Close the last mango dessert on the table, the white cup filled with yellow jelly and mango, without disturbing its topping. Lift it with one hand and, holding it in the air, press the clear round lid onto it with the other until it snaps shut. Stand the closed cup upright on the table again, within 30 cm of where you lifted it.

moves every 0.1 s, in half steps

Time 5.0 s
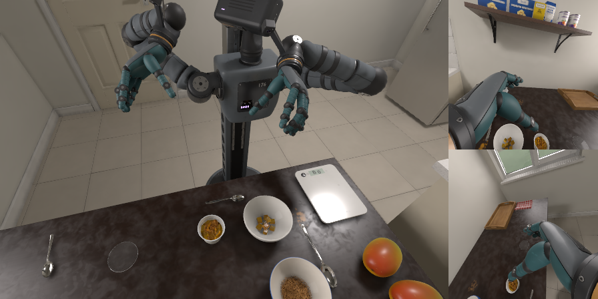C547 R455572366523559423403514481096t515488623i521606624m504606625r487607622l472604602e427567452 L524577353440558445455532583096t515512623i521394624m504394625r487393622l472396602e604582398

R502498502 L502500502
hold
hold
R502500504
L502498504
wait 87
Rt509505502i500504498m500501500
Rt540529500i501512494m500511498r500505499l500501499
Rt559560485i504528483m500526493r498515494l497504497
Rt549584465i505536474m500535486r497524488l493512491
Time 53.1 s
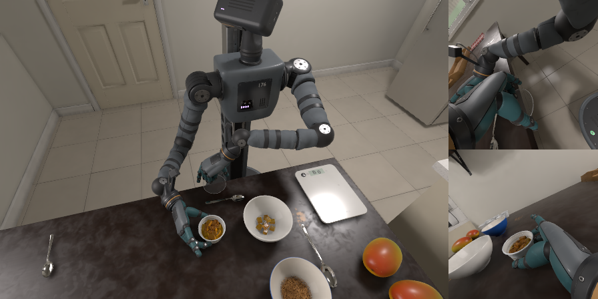C547 R488668330591537482489480403090t514511627i526643597m503589627r486582625l471604602e456668426 L488674383500600500597500524068t515510624i515397624m506456574r490460566l479461559e578623388

L506500485
L505500488
L503498492
L502498496
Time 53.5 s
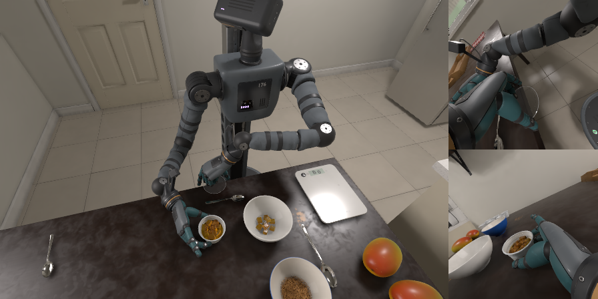C547 R488668330591537482489480403090t514511627i526643597m503589627r486582625l471604602e456668426 L489674380500600500597500524068t515510624i515397624m506456574r490460566l479461559e579623388

hold
hold
hold
Lt500494501i500508501
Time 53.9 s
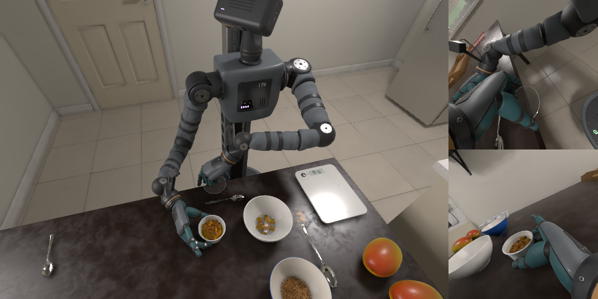C547 R488668330591537482489480403090t514511627i526643597m503589627r486582625l471604602e456668426 L489674380500600500597500524068t515510624i515397624m506456574r490460566l479461559e579623388

hold
Lt500494500i500507500
Lt500498500i500502500
Li500503501m500500499r500500499l500500499
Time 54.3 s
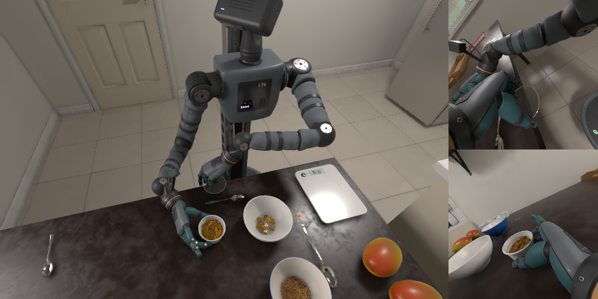C547 R488668330591537482489480403090t514511627i526643597m503589627r486582625l471604602e456668426 L489674380500600500597500524060t515505624i515404625m506456574r490460566l479461559e579623388

Lm500500498r500500498l500500498
Lt499495501i500505501m500500497r500500497
hold
hold
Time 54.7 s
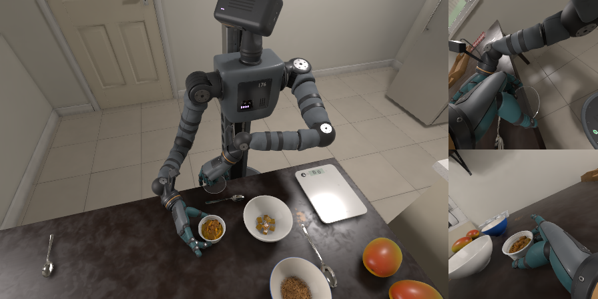C547 R488668330591537482489480403090t514511627i526643597m503589627r486582625l471604602e456668426 L489674380500600500597500524060t515505624i515405626m506456572r490460564l479461558e579623388

hold
hold
hold
hold
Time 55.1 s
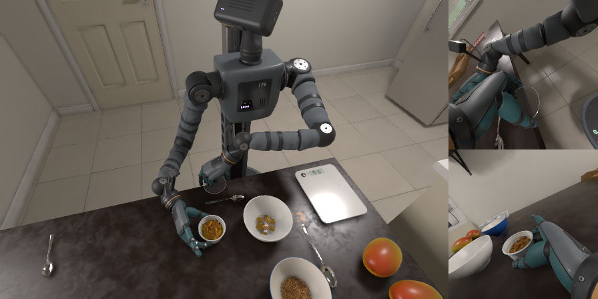C547 R488668330591537482489480403090t514511627i526643597m503589627r486582625l471604602e456668426 L489674380500600500597500524059t515505624i515405626m506456571r490460563l479461557e579623388

hold
hold
hold
hold
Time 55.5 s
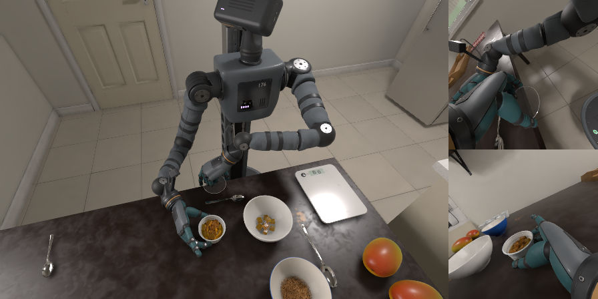C547 R488668330591537482489480403090t514511627i526643597m503589627r486582625l471604602e456668426 L489674380500600500597500524059t515505624i515405626m506456571r490460563l479461557e579623388

hold
hold
hold
hold
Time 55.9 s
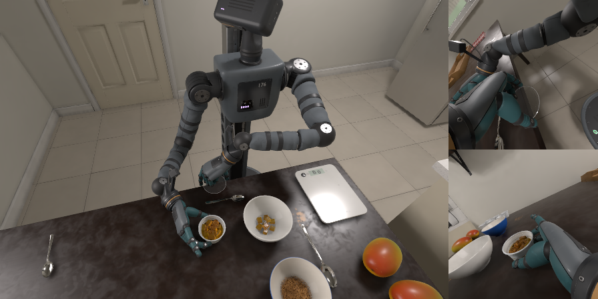C547 R488668330591537482489480403090t514511627i526643597m503589627r486582625l471604602e456668426 L489674380500600500597500524059t515505624i515405626m506456571r490460563l479461557e579623388

hold
hold
hold
hold
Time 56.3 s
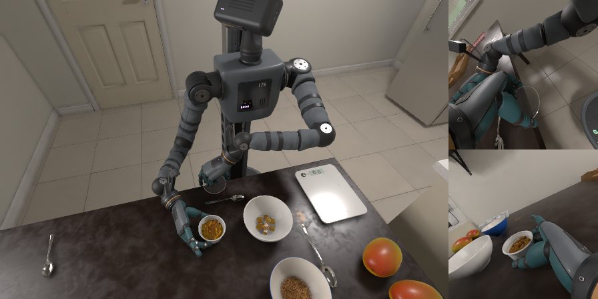C547 R488668330591537482489480403090t514511627i526643597m503589627r486582625l471604602e456668426 L489674380500600500597500524059t515505624i515405626m506456571r490460563l479461557e579623388

hold
hold
hold
hold
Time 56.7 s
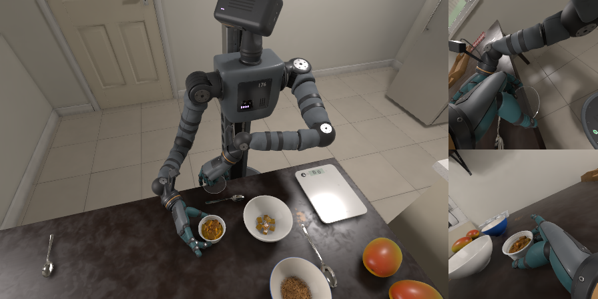C547 R488668330591537482489480403090t514511627i526643597m503589627r486582625l471604602e456668426 L489674380500600500597500524059t515505624i515405626m506456571r490460563l479461557e579623388

hold
hold
hold
hold
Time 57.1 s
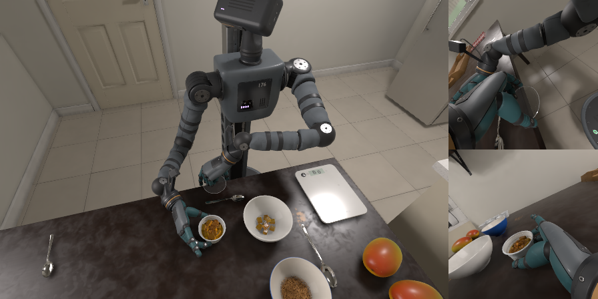C547 R488668330591537482489480403090t514511627i526643597m503589627r486582625l471604602e456668426 L489674380500600500597500524059t515505624i515405626m506456571r490460563l479461557e579623388

hold
hold
hold
hold
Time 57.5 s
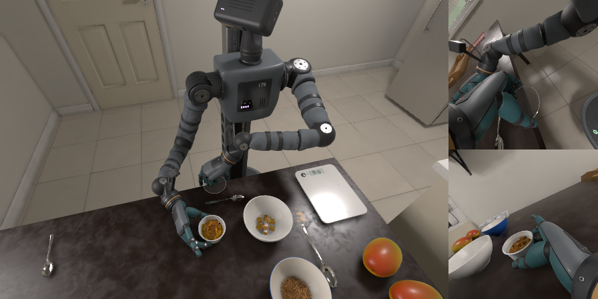C547 R488668330591537482489480403090t514511627i526643597m503589627r486582625l471604602e456668426 L489674380500600500597500524059t515505624i515405626m506456571r490460563l479461557e579623388

hold
hold
hold
hold
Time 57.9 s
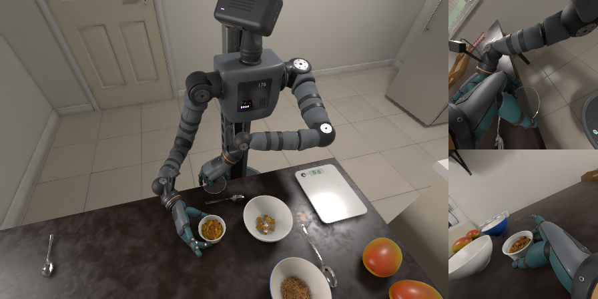C547 R488668330591537482489480403090t514511627i526643597m503589627r486582625l471604602e456668426 L489674380500600500597500524059t515505624i515405626m506456571r490460563l479461557e579623388

hold
hold
hold
hold
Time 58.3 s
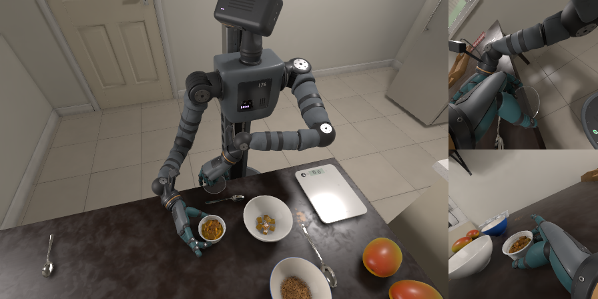C547 R488668330591537482489480403090t514511627i526643597m503589627r486582625l471604602e456668426 L489674380500600500597500524059t515505624i515405626m506456571r490460563l479461557e579623388

hold
hold
Lt501495501i500504500m500500499r500500499l500500499
hold
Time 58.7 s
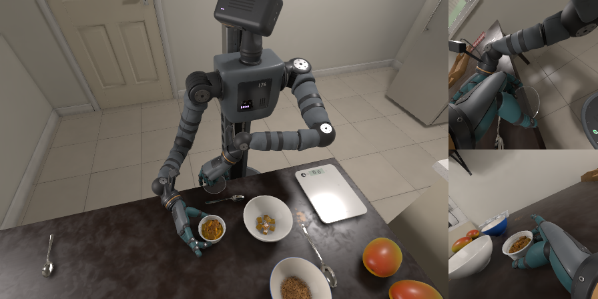C547 R488668330591537482489480403090t514511627i526643597m503589627r486582625l471604602e456668426 L489674380500600500597500524059t515505624i515405625m506456571r490460563l478461557e579623388

hold
hold
hold
hold
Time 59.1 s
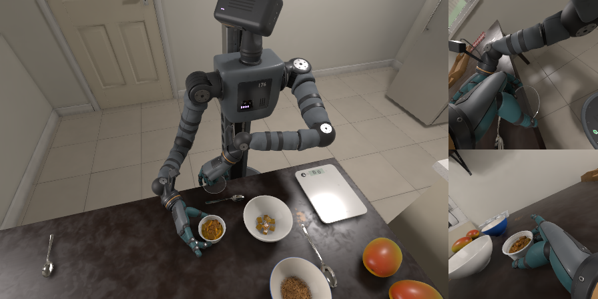C547 R488668330591537482489480403090t514511627i526643597m503589627r486582625l471604602e456668426 L489674380500600500597500524059t516505624i515405625m506456570r491460562l478461557e579623388

hold
R502490502 L504486502
R502480502 L506468503
R502472502 L508454505
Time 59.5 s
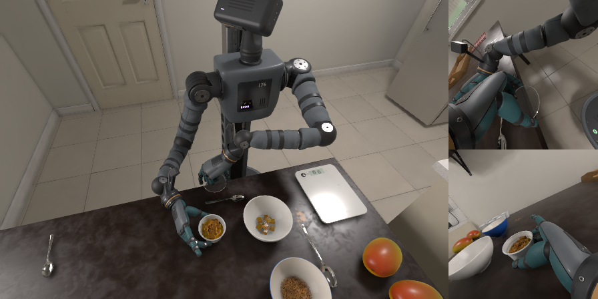C547 R488666330591537482489480403090t514511627i526643597m503589627r486582625l471604602e456667426 L489671380500600500597500524059t516505624i515405625m506456570r491460562l478461557e580621387

R500466502 L510442505
R500460502 L514430503500498500500t499496501
R502456502 L522420498500494500500
R506450503 L537418490500488500500
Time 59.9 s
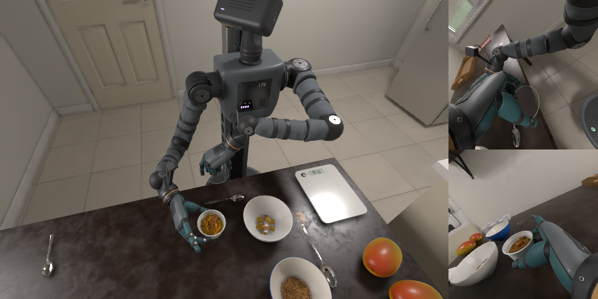C547 R488659330591538482489481403090t514511627i526643597m503589627r486582625l471604602e453666425 L491658380500600500597500525059t516505625i515405625m506456570r491460562l478461557e582613386

R512444501 L554418480500482500500
R524442501 L570430469500474500500e555454512
R536444500500502500500 L578444462500466500500
R552454499500504500500 L583454458500464500500
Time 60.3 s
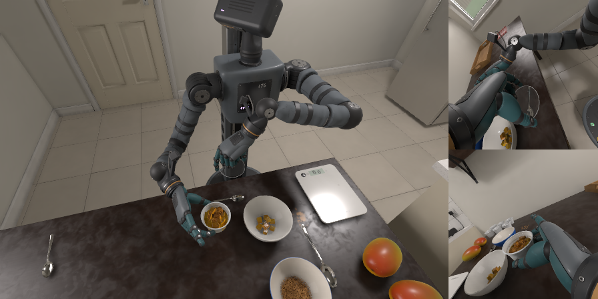C547 R493646329591538481488481403090t514511627i526643597m503589627r486582625l471604602e451666421 L507640373500600500590500544059t515505625i515405625m506456570r491460562l478461557e595604389

R565466497500504500500 L581458458500464500500
R571482497500504500500 L581464456500464498500
R573492498500504500500 L579466452500464498500
R575496498500504498500e558510486 L576468448500464500500
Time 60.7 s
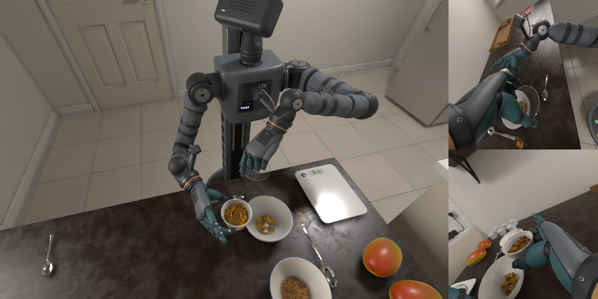C547 R508642328590538479485481403090t514511627i526643597m503589627r486582625l471604602e457667416 L525632363500600500574500567059t515505625i515405625m506456570r491460562l478461557e606600395

R575498496500504500500 L574470445500464500500
R575498498498504500500 L571474441500462500500
R571498497498504500500e534504485 L563478434500462500500
R566498499500504500500e514498481 L556482427498464498500
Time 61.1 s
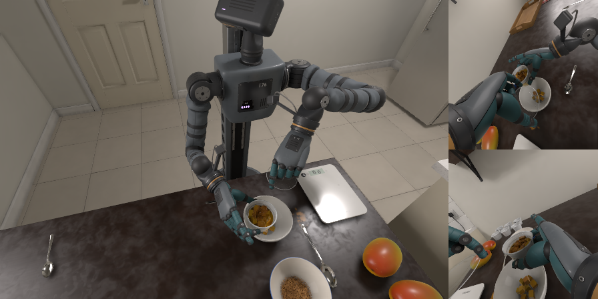C547 R524641327590537476482481404090t514511627i526643597m503589627r486582625l471604602e469669414 L540626349499600500552500586059t515505625i515405625m506456570r491460562l478461557e611597399

R561498498500504500500e510496479 L548490423498466498500
R555498498500504500500e516496480 L536496429500468500500
R548498499500504500500e518496482 L521500438500470500500
R542498500e514496483 L507502448498474498500
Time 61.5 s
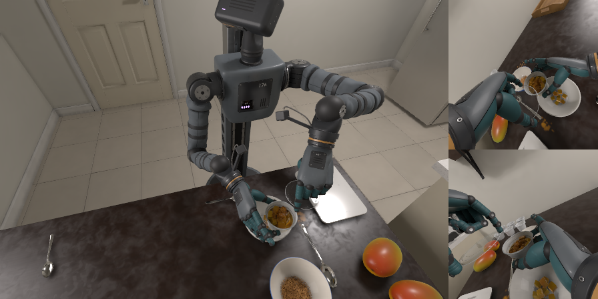C547 R537641326589538473479481404090t514511627i526643597m503589627r486582625l471604602e472668410 L548625333499600501529499596059t515505625i515405625m506456570r491460562l478461557e607595396

R536500500500502500500e512496483 L494506461498478498500
R530498499e512496485 L485508472498482500500
R526498501500502500500e511496487 L482508480498486500500
R520500502e507498489 L481508488498488500500
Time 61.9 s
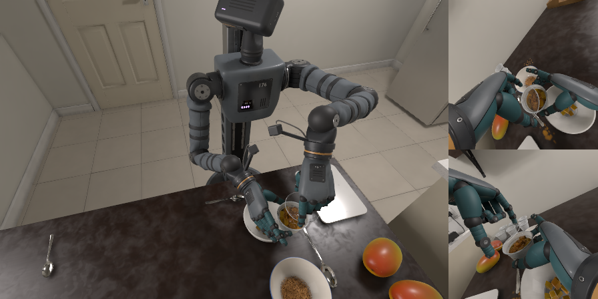C547 R543641325588538472478481404090t514511627i526643597m503589627r486582625l471604602e474668407 L547626326500600501516499599059t515505625i515405625m506456570r491460562l478461557e600594392

R514498501e503498490 L483506494498492500500
Re501498492 L490502499498496500500
R502498502
hold
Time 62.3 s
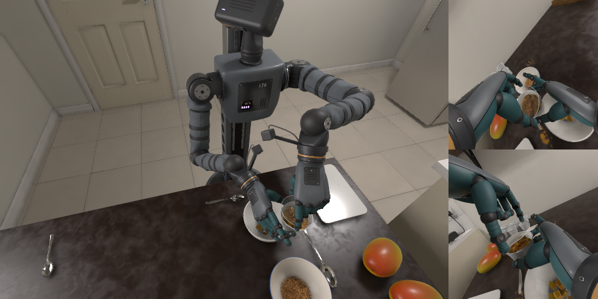C547 R546641325588538472477481404090t514511627i526643597m503589627r486582625l471604602e475667406 L544627324500600500511500599059t515505625i515405625m506456570r491460562l478461557e597594391

hold
hold
hold
hold
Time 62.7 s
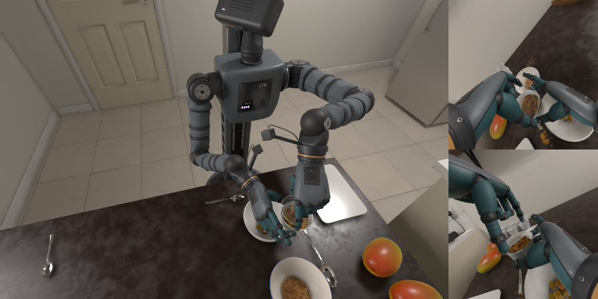C547 R546641325588538472477481404090t514511627i526643597m503589627r486582625l471604602e475667406 L544627324500600500511500599059t515505625i515405625m506456570r491460562l478461557e597594391

R498498502
hold
hold
hold
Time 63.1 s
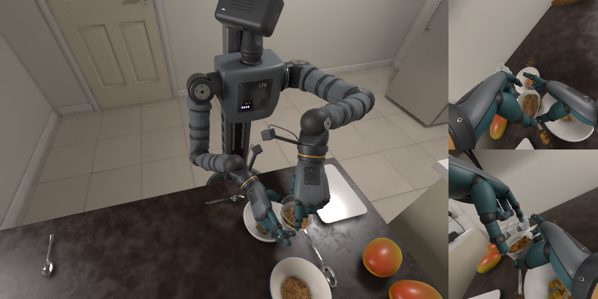C547 R546641325588538472477481404090t514511627i526643597m503589627r486582625l471604602e475667406 L544627324500600500511500599059t515505625i515405625m506456570r491460562l478461557e597594391

hold
hold
hold
hold
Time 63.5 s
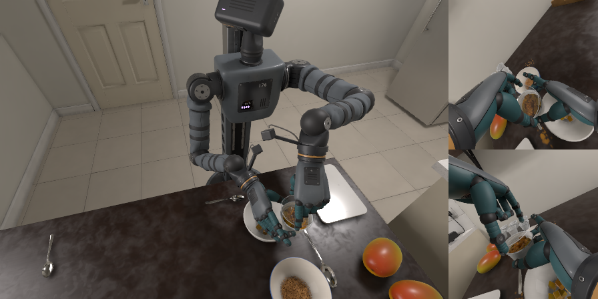C547 R546641325588538472477481404090t514511627i526643597m503589627r486582625l471604602e475667406 L544627324500600500511500599059t515505625i515405625m506456570r491460562l478461557e597594391

hold
hold
hold
hold
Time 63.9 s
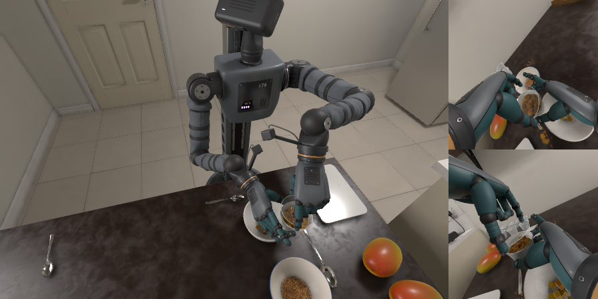C547 R546641325588538472477481404090t514511627i526643597m503589627r486582625l471604602e475667406 L544627324500600500511500599059t515505625i515405625m506456570r491460562l478461557e597594391

hold
hold
hold
hold
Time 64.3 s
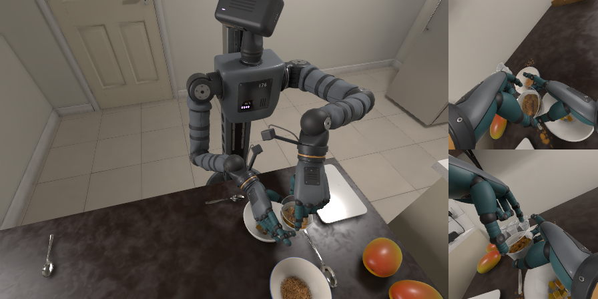C547 R546641325588538472477481404090t514511627i526643597m503589627r486582625l471604602e475667406 L544627324500600500511500599059t515505625i515405625m506456570r491460562l478461557e597594391

hold
hold
hold
hold
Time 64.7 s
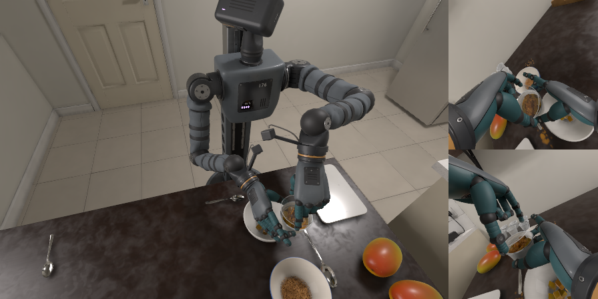C547 R546641325588538472477481404090t514511627i526643597m503589627r486582625l471604602e475667406 L544627324500600500511500599059t515505625i515405625m506456570r491460562l478461557e597594391

hold
hold
hold
hold
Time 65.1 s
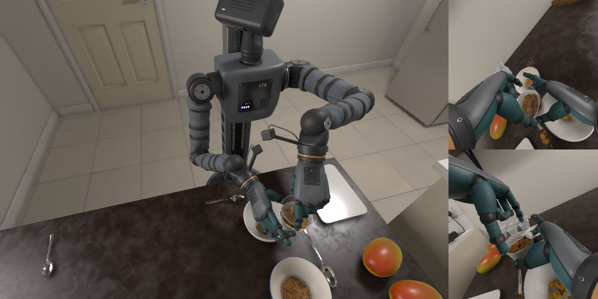C547 R546641325588538472477481404090t514511627i526643597m503589627r486582625l471604602e475667406 L544627324500600500511500599059t515505625i515405625m506456570r491460562l478461557e597594391

hold
hold
hold
hold
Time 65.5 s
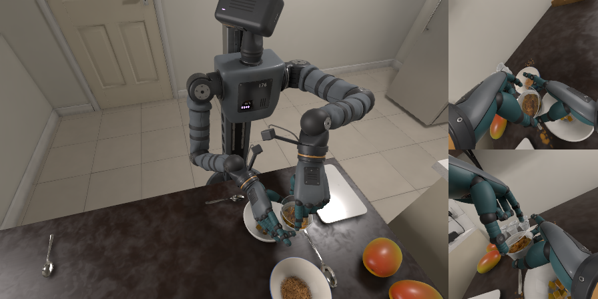C547 R546641325588538472477481404090t514511627i526643597m503589627r486582625l471604602e475667406 L544627324500600500511500599059t515505625i515405625m506456570r491460562l478461557e597594391

hold
hold
hold
hold
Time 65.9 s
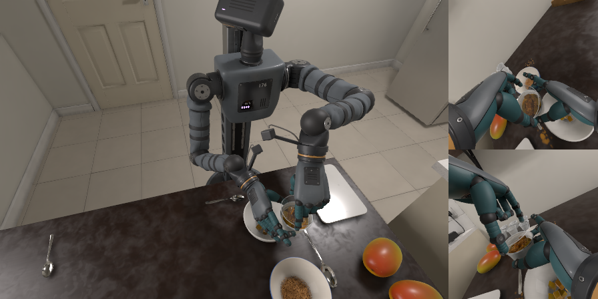C547 R546641325588538472477481404090t514511627i526643597m503589627r486582625l471604602e475667406 L544627324500600500511500599059t515505625i515405625m506456570r491460562l478461557e597594391

hold
hold
hold
hold
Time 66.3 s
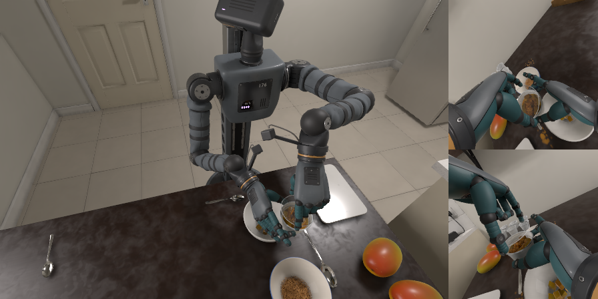C547 R546641325588538472477481404090t514511627i526643597m503589627r486582625l471604602e475667406 L544627324500600500511500599059t515505625i515405625m506456570r491460562l478461557e597594391

hold
hold
hold
R500498502498500502500e493496493 L500508502500500498500
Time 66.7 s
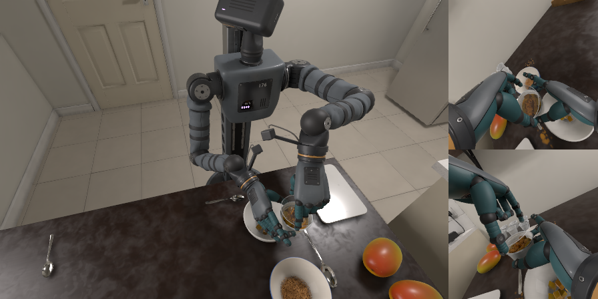C547 R546641325588538472477481404090t514511627i526643597m503589627r486582625l471604602e475667406 L544627324500600500511500599059t515505625i515405625m506456570r491460562l478461557e597594391

R500498502498500504500e487494489 L500516500501500494500
R500498502495500506500e485494486 L500518500501500494500
R500498502e487494489 L500514500500500496500
R500498502498500504500e491494491 L500512502
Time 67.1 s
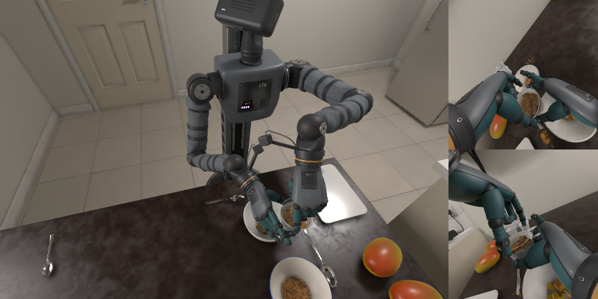C547 R545641325587540471478478405090t514511627i526643597m503589627r486582625l471604602e472666404 L544631323504600500511499599059t515505625i515405625m506456570r491460562l478461557e596595391

R500498502498500504500 L500510504500500498500
L502508502
L500506502
hold
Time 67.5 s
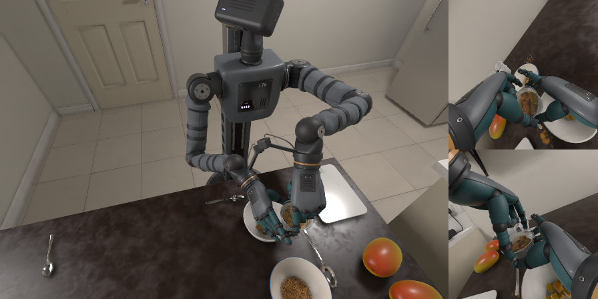C547 R545641325586541470478477405090t514511627i526643597m503589627r486582625l471604602e471666404 L544633323505600501511499599059t515505625i515405625m506456570r491460562l478461557e596596390

hold
hold
hold
hold
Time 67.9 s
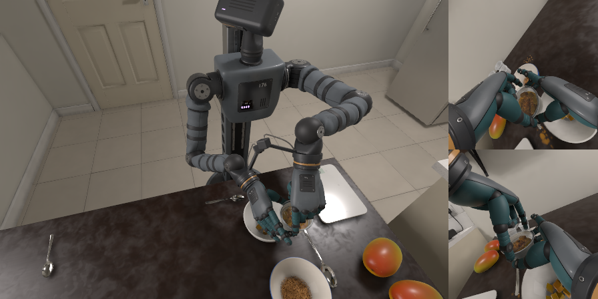C547 R545641325586541470478477405090t514511627i526643597m503589627r486582625l471604602e471666404 L544633323505600501511499599059t515505625i515405625m506456570r491460562l478461557e596596390

L502500502
L502504502
hold
L500502504
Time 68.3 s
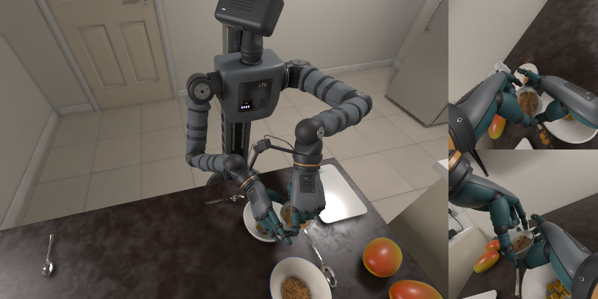C547 R545641325586541470478477405090t514511627i526643597m503589627r486582625l471604602e471666404 L544634323505600500511499599059t515505625i515405625m506456570r491460562l478461557e596596390

L500502504
hold
hold
hold
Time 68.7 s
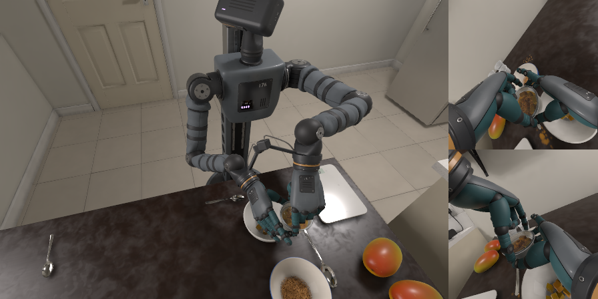C547 R545641325586541470478477405090t514511627i526643597m503589627r486582625l471604602e471666404 L544634324505600500511499599059t515505625i515405625m506456570r491460562l478461557e596596390

Lt500498500i500503500
Lt500499500i500501500
Lt500501500i500499500
Lt500502500i500498500
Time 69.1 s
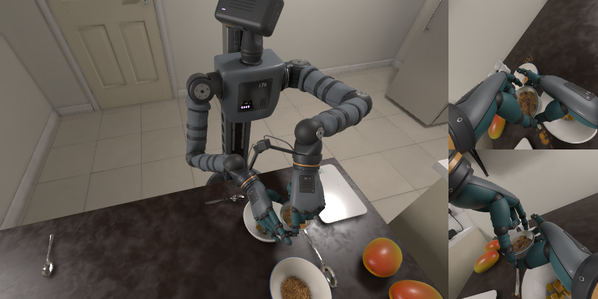C547 R545641325586541470478477405090t514511627i526643597m503589627r486582625l471604602e471666404 L544634324505600500511499599061t515506624i515404625m506456570r491460562l478461557e596596390

Lt500502500i500498500
Lt500503500i500497500
Lt500504499i500491499m500500502r500500502l500500501
Lt500504499m500500503l500500502
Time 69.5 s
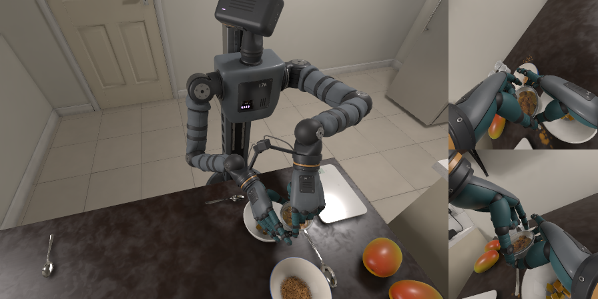C547 R545641325586541470478477405090t514511627i526643597m503589627r486582625l471604602e471666404 L544634324505600500511499599066t515509624i515399625m506456570r491460563l478461557e596596390

Lm500500503
Lm500500502r500500502
L500496502l501500501
L500492502m500500501
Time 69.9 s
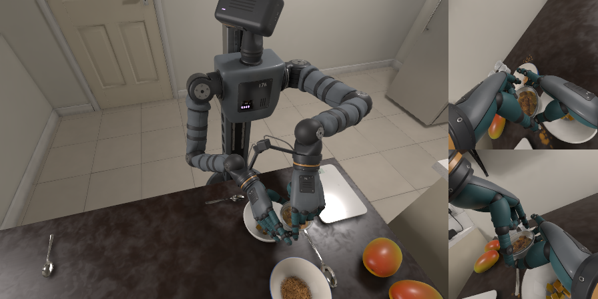C547 R545641325586541470478477405090t514511627i526643597m503589627r486582625l471604602e471666404 L544634324505600501511499599071t515512623i515395624m506456574r491460565l478461559e596596390

L500484502
L502474502
L502468504
L500472504
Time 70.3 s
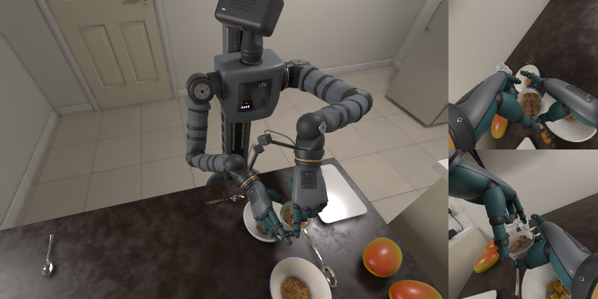C547 R545641325586541470478477405090t514511627i526643597m503589627r486582625l471604602e471666404 L544629324505600500511499599071t515512623i515395624m506456574r491460566l479461559e596594390

L500480502
hold
hold
hold
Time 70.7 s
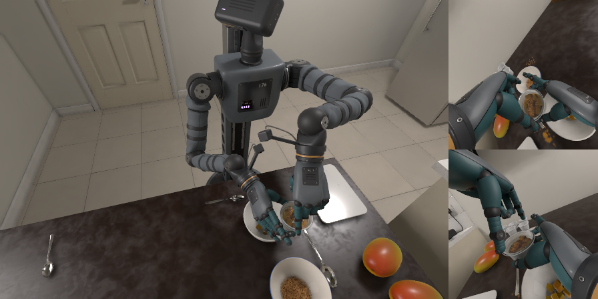C547 R545641325586541470478477405090t514511627i526643597m503589627r486582625l471604602e471666404 L544627323505600500511499599071t515512623i515395624m506456574r491460566l479461559e595593390

Li501500500
Li502500500m500500508r499501503l500500501
Li504499500m499491529r499501520l501504509
Li505498500m498465546r497480547l499496533
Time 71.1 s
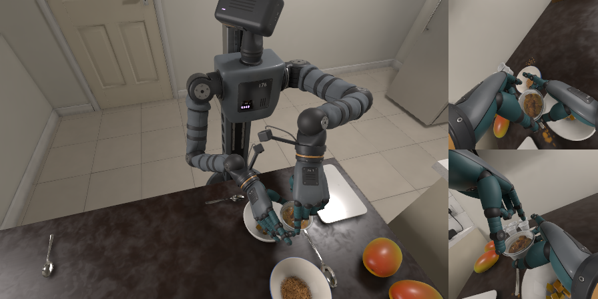C547 R545641325586541470478477405090t514511627i526643597m503589627r486582625l471604602e471666404 L544627323505600500511499599070t515512623i517397625m506456585r490462571l479462561e595593390

Li504497499m498440541r495446552l496467547
Lm499454523r498441535l491437534
Lm500472504r500456510l493441511
Lm500488499r502477499l497468496
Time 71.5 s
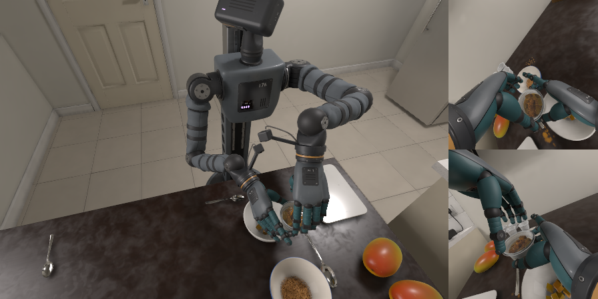C547 R545641325586541470478477405090t514511627i526643597m503589627r486582625l471604602e471666404 L544627323505600501511499599096t515512623i521395624m504403626r486409624l472418610e595593390

Ll500488495
Lr500494499
Ll501496498
hold
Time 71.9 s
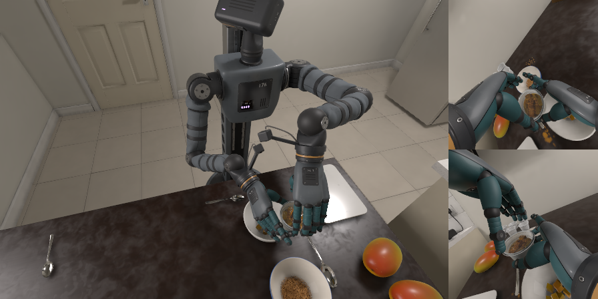C547 R545641325586541470478477405090t514511627i526643597m503589627r486582625l471604602e471666404 L544627323505600500511499599096t515512623i521394624m504394625r488394622l472396603e595593390

hold
hold
hold
hold
